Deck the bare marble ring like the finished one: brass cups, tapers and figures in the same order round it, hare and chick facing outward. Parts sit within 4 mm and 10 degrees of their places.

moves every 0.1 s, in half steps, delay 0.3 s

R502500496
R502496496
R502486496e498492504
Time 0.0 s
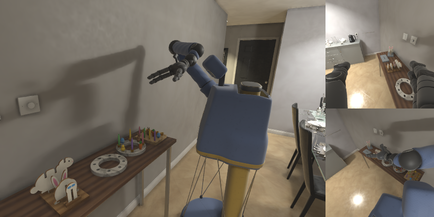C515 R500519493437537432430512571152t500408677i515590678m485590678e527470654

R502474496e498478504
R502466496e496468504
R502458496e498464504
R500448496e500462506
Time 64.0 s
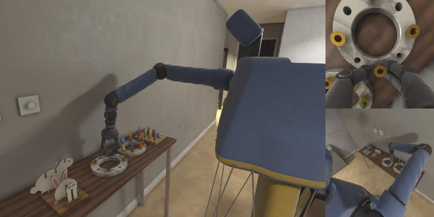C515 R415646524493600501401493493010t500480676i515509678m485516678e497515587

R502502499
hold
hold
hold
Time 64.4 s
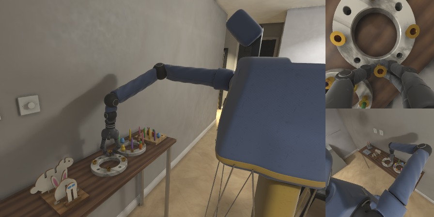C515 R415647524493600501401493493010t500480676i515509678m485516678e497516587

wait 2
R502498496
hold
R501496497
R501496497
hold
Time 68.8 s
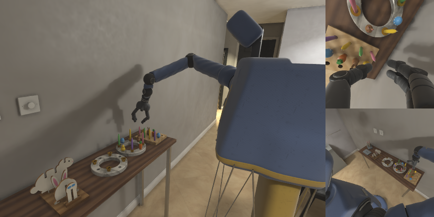C515 R455618605473594519405471507037t500469676i515529678m485529678e561495644

hold
hold
R502516496t500504500i500496500m500496500
R502536496t500505500m500495500
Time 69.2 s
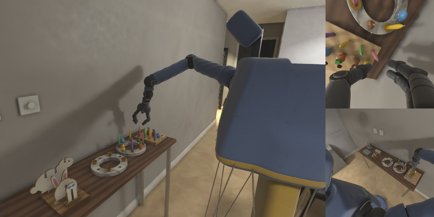C515 R455622607473594520405471508037t500469676i515529678m485529678e561497645

R502550496i500495500
R502554499t500505500i500495500m500495500e488532500
R502544499t500504500i500496500m500495500
R502526496t500503499i500499499m500498499
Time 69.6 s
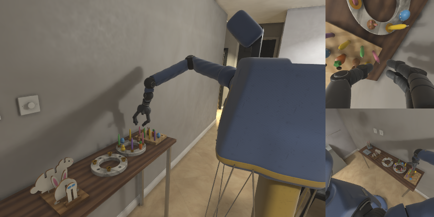C515 R456626606473594520405471508032t500472676i515526678m485527678e560500645

R502510496t500502500i500498500m500498500
R502502496t500502500m500499500
Rt500504499i500497499m500497499
Rt500499500i500501500m500501500
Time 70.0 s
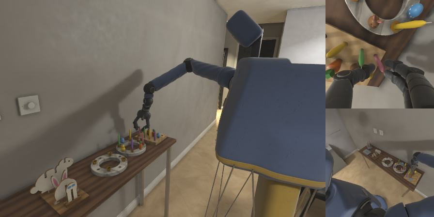C515 R456636607473594521405471508022t500477676i515522678m485522678e557505645

Rt500503501i500497501m500497501
R502496499i500497501m500497501
Rt500504500
Rt500505500i500494500m500494500
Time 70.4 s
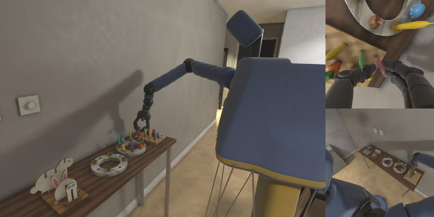C515 R456636606473594520405470508019t500479676i515520677m485520677e557505645

Rt500505500i500495500m500495500
Rt500505500i500495500m500495500
Rt500501500i500499500m500494500
Rm500495500
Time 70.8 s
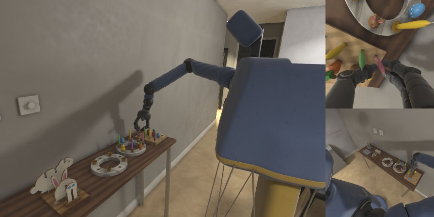C515 R456636607473594520405470508009t500484677i515515678m485516678e558505645

Rm500495500
Rt500505499i500496499m500499499
R501494497t500507497i500494498m500499498
R501484497
